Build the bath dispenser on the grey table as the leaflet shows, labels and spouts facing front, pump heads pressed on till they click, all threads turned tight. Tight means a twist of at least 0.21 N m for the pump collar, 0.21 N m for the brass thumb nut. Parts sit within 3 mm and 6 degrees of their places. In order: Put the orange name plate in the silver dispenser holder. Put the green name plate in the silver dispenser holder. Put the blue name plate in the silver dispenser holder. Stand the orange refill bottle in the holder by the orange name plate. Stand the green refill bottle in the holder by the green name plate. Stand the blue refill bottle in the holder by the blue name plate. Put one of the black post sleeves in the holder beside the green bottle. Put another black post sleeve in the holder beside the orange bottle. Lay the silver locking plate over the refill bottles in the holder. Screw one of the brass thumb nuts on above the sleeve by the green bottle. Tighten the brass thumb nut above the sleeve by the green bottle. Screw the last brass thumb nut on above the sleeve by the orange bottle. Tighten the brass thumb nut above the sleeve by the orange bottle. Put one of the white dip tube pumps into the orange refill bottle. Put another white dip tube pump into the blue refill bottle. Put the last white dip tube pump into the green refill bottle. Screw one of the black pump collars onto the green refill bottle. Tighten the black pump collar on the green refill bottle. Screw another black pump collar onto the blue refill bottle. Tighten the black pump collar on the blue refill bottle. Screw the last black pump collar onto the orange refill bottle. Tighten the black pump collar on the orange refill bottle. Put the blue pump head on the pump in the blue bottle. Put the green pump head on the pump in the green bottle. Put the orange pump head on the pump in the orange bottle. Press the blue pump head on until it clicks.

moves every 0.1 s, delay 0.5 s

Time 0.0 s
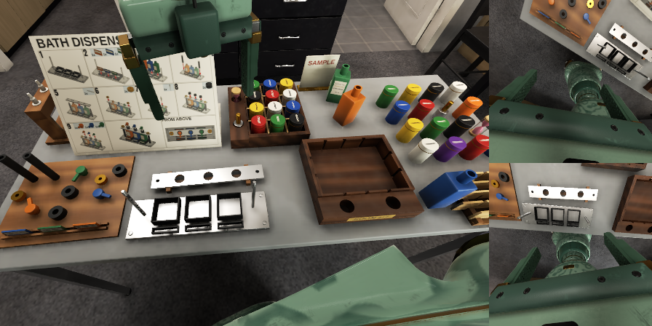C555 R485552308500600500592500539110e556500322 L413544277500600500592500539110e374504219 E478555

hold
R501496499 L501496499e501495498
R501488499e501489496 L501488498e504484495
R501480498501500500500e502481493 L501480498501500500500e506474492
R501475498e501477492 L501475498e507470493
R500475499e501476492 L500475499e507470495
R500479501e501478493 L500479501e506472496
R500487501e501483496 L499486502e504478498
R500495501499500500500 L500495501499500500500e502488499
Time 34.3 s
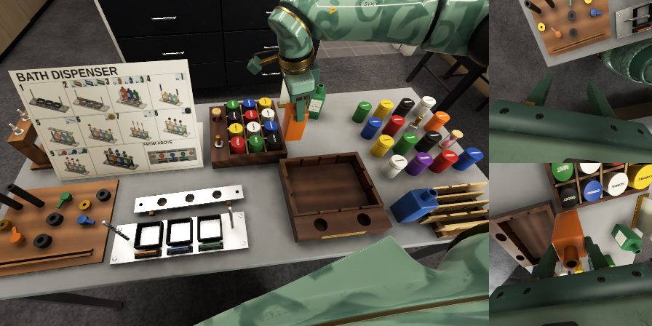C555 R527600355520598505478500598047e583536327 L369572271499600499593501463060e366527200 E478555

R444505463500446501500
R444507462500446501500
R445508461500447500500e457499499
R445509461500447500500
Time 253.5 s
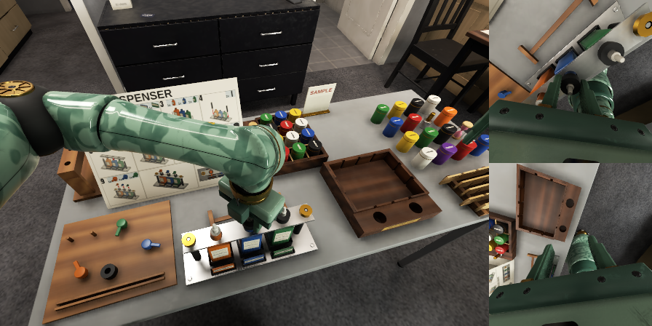C551 R603574317499600501572501430059e634529252 L500615303499600500574501432031e429549306 E500551

L500500500500555500500
L500500500500556500500
L500500500500556499500e500516495
L500500500501556499500
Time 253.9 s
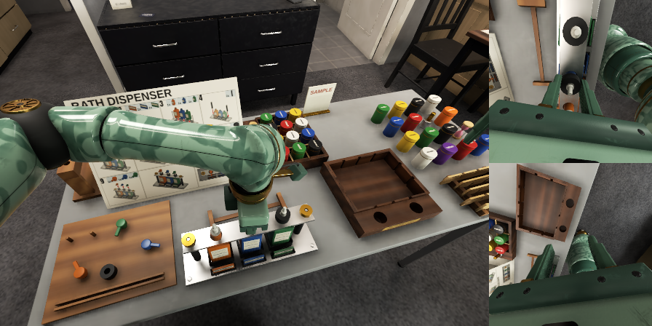C551 R603574317499600501572501430059e634529251 L500615303499600500501500400031e428555305 E500551

L500500500501556499500
L500500500501555500500e502515494
L500500500501555500500
L500500500501556500500
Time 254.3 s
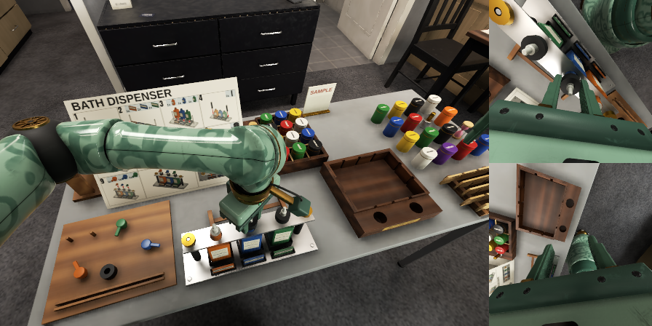C551 R603574317499600501572501430059e634529251 L500615303499600500428499431031e428561303 E500551

L500500500501556500500e502516493
L500500500501555500500
L499500500501555500500
L499500500501556500500e503516492
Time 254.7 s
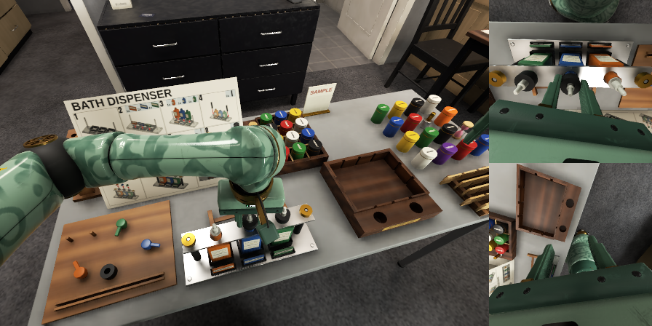C551 R603574317499600501572501430059e634529251 L500615303499600500400499504031e429567301 E500551

L500500500501556500500
L500500500501556500500
L500500500500552500500e505514491
L499500500500533500500
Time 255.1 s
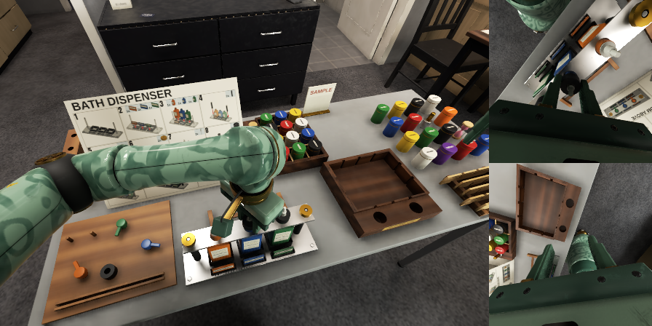C551 R603574317499600501572501430059e634529251 L500615303499600501434499575031e430574298 E500551

L500500500501512500500
hold
hold
L499499500500501500510
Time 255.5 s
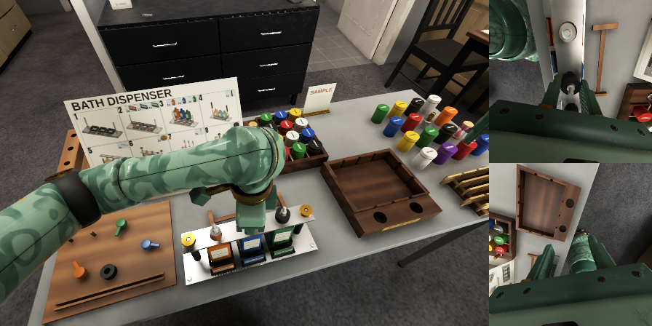C551 R603574317499600501572501430059e634529251 L500615303499600501510500600031e431580295 E500551

L499499500500501500509
hold
L500500500
L500500500500495500500
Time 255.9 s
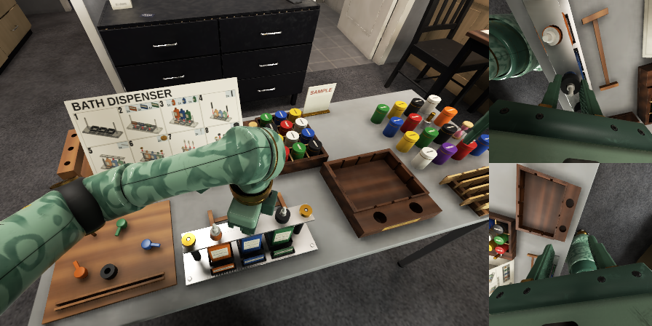C551 R603574317499600501572501430059e634529251 L500616303499600501529500596031e432582293 E500551

L500500499500475500500
L500500499500456500500e497488507
L500499500500446500500
L500499500500445500500e496486508
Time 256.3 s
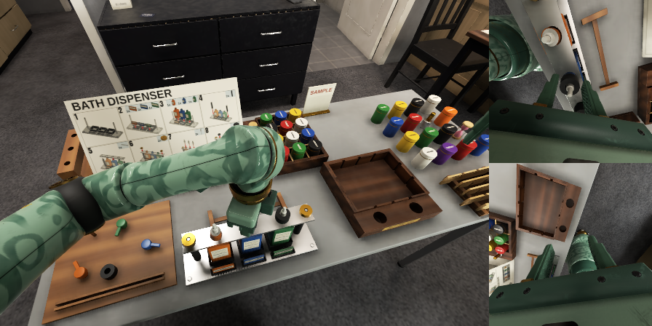C551 R603574317499600501572501430059e634529251 L499616303499600500530500596040e432582293 E500551

L500500500500445500500
L500500499499445500500
L500499499499445500500e497486507
L500499499500445500500
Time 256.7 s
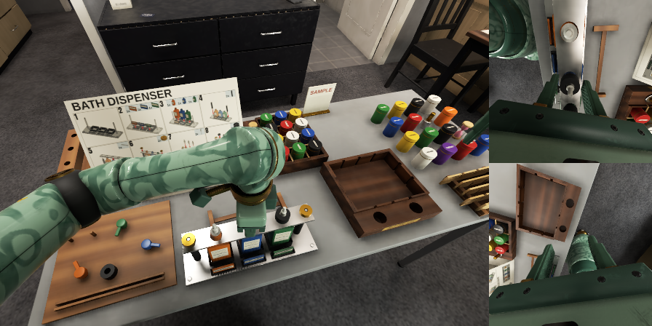C551 R603574317499600501572501430059e634529251 L500616303499600501487499599040e431580295 E500551

L500500500500445500500
L500500500500445500500e498487505
L499499499499444500500
L499499499499445500500
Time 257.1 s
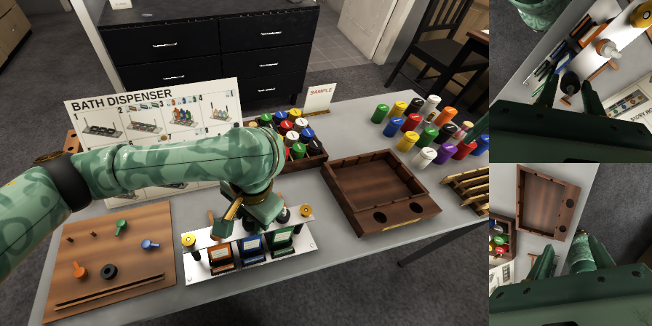C551 R603574317499600501572501430059e634529251 L500616303499600500419499559040e429573298 E500551

L500499500499445500500e500487505
L500500500500445501500
L500500499500445501500
L500499499500445500500e500487503
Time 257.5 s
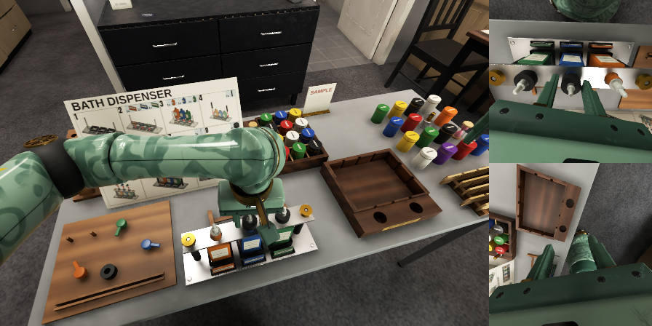C551 R603574317499600501572501430059e634529251 L500616303499600501401499483040e428567301 E500551

L500499499499445500500
L500500499499445500500
L500500500500444500500
L500499500500444500500e500488503
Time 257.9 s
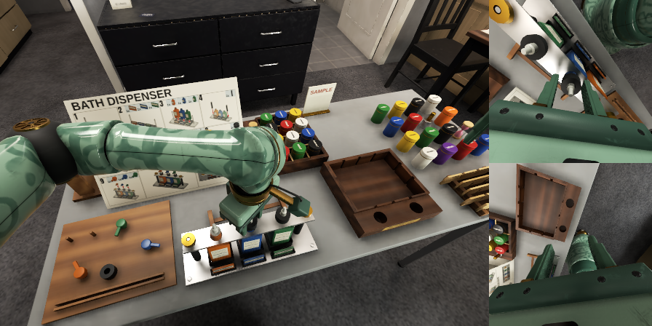C551 R603574317499600501572501430059e634529251 L500615303499600501444500417040e428561303 E500551

L500499499500445500500
L500500499500445500500
L500500499500445500500
L500499499499445500500e501489501
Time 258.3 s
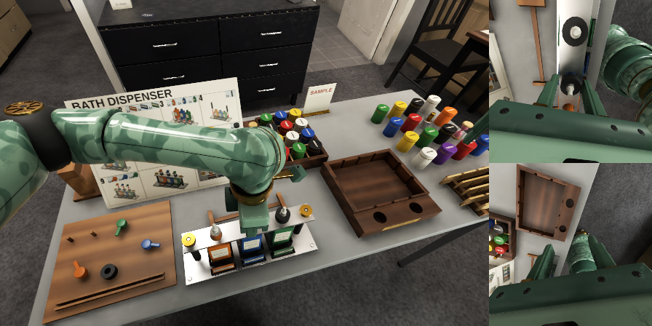C551 R603574317499600501572501430059e634529251 L500616303499600500521501402040e429556305 E500551

L500499499499445500500
L499500500500450500500
L499500500500470500500
L500499500500489500500
